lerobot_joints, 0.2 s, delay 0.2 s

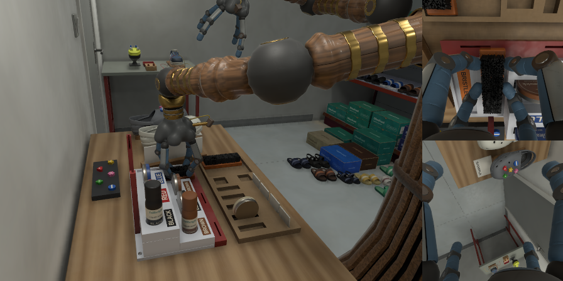R joints 83 90 -71 127 79 -96 83, 591 -475 414, 37 -17 -91, 67 -63 39, 195, tips 0 -110 179, 109 0 179, 0 109 179, -109 0 179. L joints 8 77 -99 69 85 -78 32, 719 -81 51, -8 -1 -100, -87 49 6, 53, tips 0 37 178, 37 -1 178, 2 -36 177, -35 2 178. Torso joints 368. Camera 646 774 531, -3 -91 -40, -100 2 3
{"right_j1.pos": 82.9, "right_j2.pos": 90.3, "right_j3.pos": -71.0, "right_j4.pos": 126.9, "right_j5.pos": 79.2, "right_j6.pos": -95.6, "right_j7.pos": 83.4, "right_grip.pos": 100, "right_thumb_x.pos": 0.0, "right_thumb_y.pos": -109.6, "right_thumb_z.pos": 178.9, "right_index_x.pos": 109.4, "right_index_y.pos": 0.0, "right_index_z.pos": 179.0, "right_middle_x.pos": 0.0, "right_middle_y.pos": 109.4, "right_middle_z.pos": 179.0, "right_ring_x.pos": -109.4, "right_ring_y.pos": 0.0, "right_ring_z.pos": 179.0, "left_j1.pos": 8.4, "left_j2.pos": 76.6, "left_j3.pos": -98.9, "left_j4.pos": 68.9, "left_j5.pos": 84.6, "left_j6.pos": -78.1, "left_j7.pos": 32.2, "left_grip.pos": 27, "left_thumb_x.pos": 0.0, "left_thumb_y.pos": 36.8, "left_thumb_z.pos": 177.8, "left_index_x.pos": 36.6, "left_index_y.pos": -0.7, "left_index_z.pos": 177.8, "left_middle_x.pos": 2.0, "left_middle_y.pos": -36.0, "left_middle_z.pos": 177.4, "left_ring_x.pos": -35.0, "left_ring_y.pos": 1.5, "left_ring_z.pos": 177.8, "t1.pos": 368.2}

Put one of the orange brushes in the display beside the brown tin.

{"right_j1.pos": 82.8, "right_j2.pos": 90.3, "right_j3.pos": -71.1, "right_j4.pos": 126.8, "right_j5.pos": 79.2, "right_j6.pos": -95.6, "right_j7.pos": 83.3, "right_grip.pos": 100, "right_thumb_x.pos": 0.0, "right_thumb_y.pos": -109.6, "right_thumb_z.pos": 178.9, "right_index_x.pos": 109.4, "right_index_y.pos": 0.0, "right_index_z.pos": 179.0, "right_middle_x.pos": 0.0, "right_middle_y.pos": 109.4, "right_middle_z.pos": 179.0, "right_ring_x.pos": -109.4, "right_ring_y.pos": 0.0, "right_ring_z.pos": 179.0, "left_j1.pos": 7.9, "left_j2.pos": 76.1, "left_j3.pos": -98.8, "left_j4.pos": 67.8, "left_j5.pos": 84.6, "left_j6.pos": -77.9, "left_j7.pos": 31.5, "left_grip.pos": 29, "left_thumb_x.pos": 0.0, "left_thumb_y.pos": 39.6, "left_thumb_z.pos": 178.1, "left_index_x.pos": 39.1, "left_index_y.pos": -0.5, "left_index_z.pos": 178.2, "left_middle_x.pos": 2.2, "left_middle_y.pos": -37.7, "left_middle_z.pos": 177.5, "left_ring_x.pos": -37.7, "left_ring_y.pos": 1.6, "left_ring_z.pos": 178.0, "t1.pos": 368.1}
